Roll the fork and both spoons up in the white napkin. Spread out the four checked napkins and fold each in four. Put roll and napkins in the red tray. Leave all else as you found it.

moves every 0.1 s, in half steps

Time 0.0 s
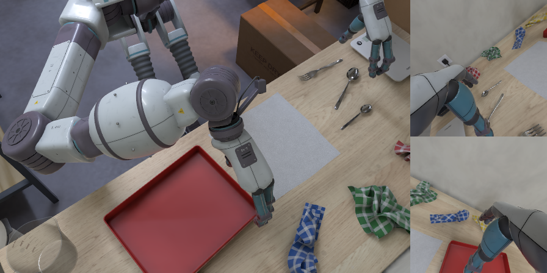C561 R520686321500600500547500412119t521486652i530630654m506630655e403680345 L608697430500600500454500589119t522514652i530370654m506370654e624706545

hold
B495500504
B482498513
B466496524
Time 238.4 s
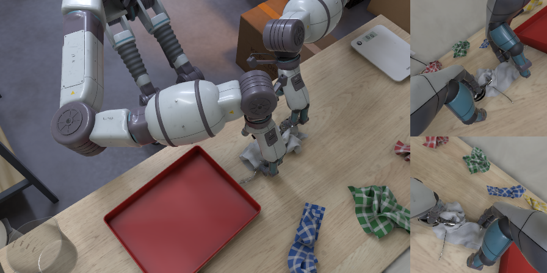C561 R534726366478593530554538425091t522502653i530613655m506613654e420695363 L554726399490599513440483578046t521475653i530409655m506409654e607693506

L498512500
L498512498
L500512498e500498500
L500512498
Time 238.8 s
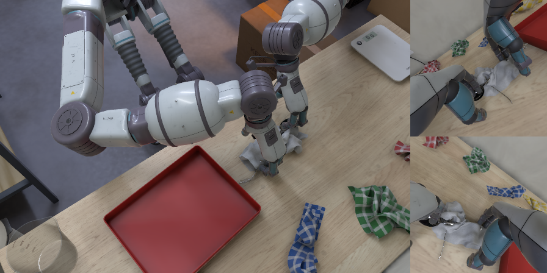C561 R534726366478593530554538425091t522502653i530613655m506613654e420695363 L554729398490599513440483578046t521475653i530409655m506409654e607694507

L500510498
L500510498
L500500500
hold
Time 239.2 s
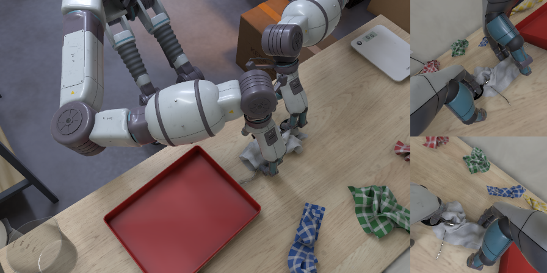C561 R534726366478593530554538425091t522502653i530613655m506613654e420695363 L554730398490599513440484578045t521475653i530410654m506409654e607694507

hold
hold
hold
hold
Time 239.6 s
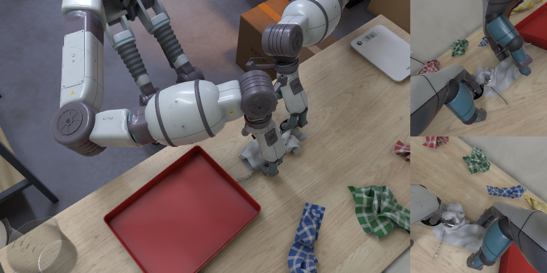C561 R534726366478593530554538425091t522502653i530613655m506613654e420695363 L554730398490599513440483578045t521475653i530409655m506409654e607694507

hold
hold
L500502500
L500504502
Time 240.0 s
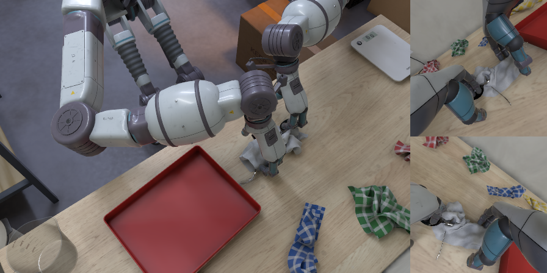C561 R534726366478593530554538425091t522502653i530613655m506613654e420695363 L554730398490599513440483578045t521475653i530409655m506409654e607694507

L500506502
hold
hold
hold
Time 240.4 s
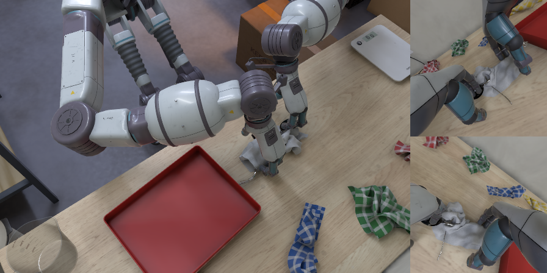C561 R534726366478593530554538425091t522502653i530613655m506613654e420695363 L554730398490599513440484578045t521475653i530409654m506409654e607694507

L500506500
hold
hold
Li500498501
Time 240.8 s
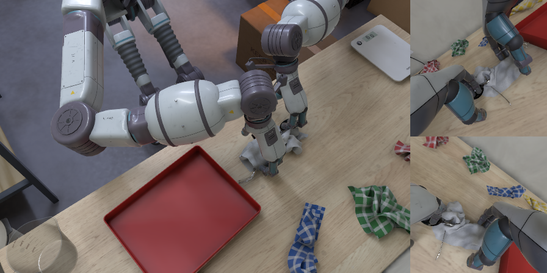C561 R534726366478593530554538425091t522502653i530613655m506613654e420695363 L554730398490599513439484578045t521475653i530410654m506409654e607694507

hold
Lm500499501
Li500498500
hold
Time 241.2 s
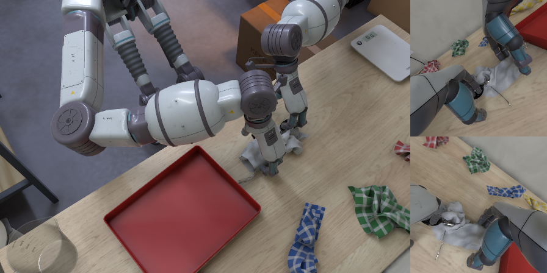C561 R534726366478593530554538425091t522502653i530613655m506613654e420695363 L554730398490599513439484578045t521475653i530409655m506409655e607694507

Lm500499500
hold
hold
hold
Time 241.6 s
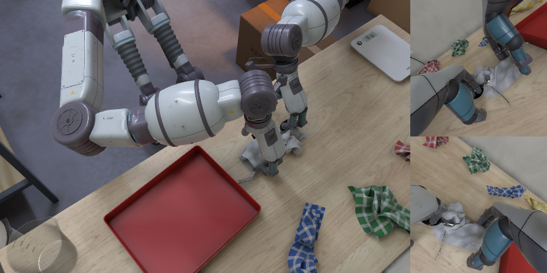C561 R534726366478593530554538425091t522502653i530613655m506613654e420695363 L554730398490599513439484578045t521475653i530409655m506409655e607694507

R498492498496500498500t500503500i500499500m500499500
R497484494493500493500t500506500i500496500m500495500
R495478491489500491500t500509500i500492500m500492500
R493478489487500491500t500511500i500490500m500490500 Li501498500
